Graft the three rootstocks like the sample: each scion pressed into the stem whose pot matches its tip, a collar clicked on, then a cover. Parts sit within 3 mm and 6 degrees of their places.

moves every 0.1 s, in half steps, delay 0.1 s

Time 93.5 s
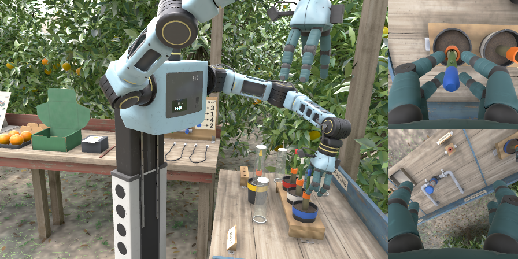C515 R558509405500600500559500581112t519434631i519566631m481566631r481434631e491484429 L605610487481598502510500600020t519518631i519481631m481484631r481516630e587540556

L497506499i500504500
L498508501t499500500i500501500m500501500r500499500
L498514501t500496499i500506498m500507498r500494498
L496524501t500492497i500512496m500514495r500487495
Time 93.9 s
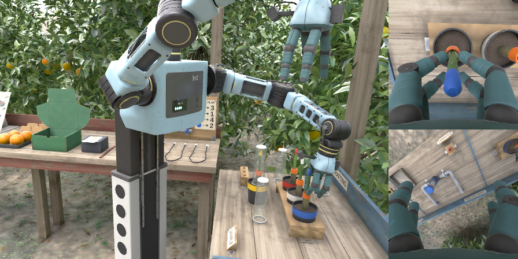C515 R558509405500600500559500581112t519434631i519566631m481566631r481434631e491484429 L605612487481598502510500600014t519514631i519485631m481486631r481515631e587540555

L496528501t500491496i500514495m500515494r500486494
Lt500491497i500514495m500512495r500488495
Lt500492497i500513495m500509496r500491496
Lt500491497i500514495m500510495r500490495
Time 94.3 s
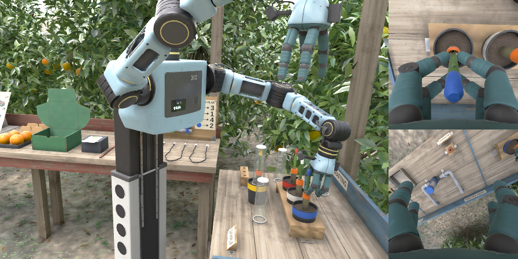C515 R557509405500600500559500581112t519434631i519566631m481566631r481434631e491484429 L605612487481598502510500600008t519512629i519488629m481495628r481507628e587541555

hold
L500524504
L500518504i500513495m500509496r500491496
L500486504t500501500i500503499m500498500r500502500e503486507
L499444503t500520503i500482503m500476504r500523504e506470510
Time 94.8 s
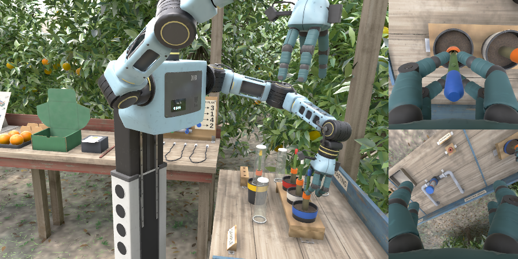C515 R557509405500600500559500581112t519434631i519566631m481566631r481434631e492485429 L605612487480598502510500600008t519512629i519488629m481495628r481506628e587541554

L499392503t500533502i500468502m500461503r500538503e508452516
L497358508499504498500t500531501i500467502m500463502r500536502e507440523
L509364533499518496500m500475500
L528390562499534496500
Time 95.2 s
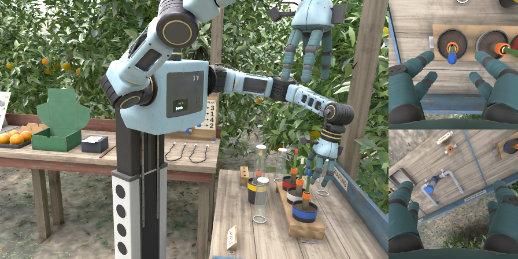C515 R558509405500600500559500581112t519434631i519566631m481566631r481434631e491484429 L605596487482598502511500599065t519542631i519461632m481461632r481539632e588535557

L554430595500550494500
L570466619499562492500
L577490633496568491500
L576502640496570491500r500501500
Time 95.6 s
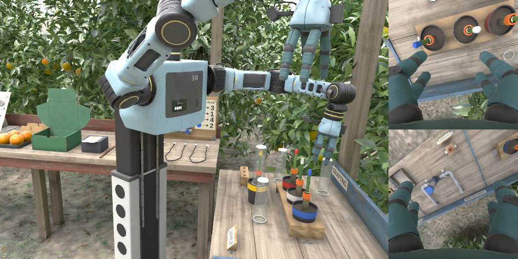C515 R558509405500600500559500581112t519434631i519566631m481566631r481434631e491484429 L614584503487599505539500592076t519546631i519454631m481454631r481546631e588528568

L576508640496572491500
L573514639495572491500
L575520638495572491500
L577526638493570494500
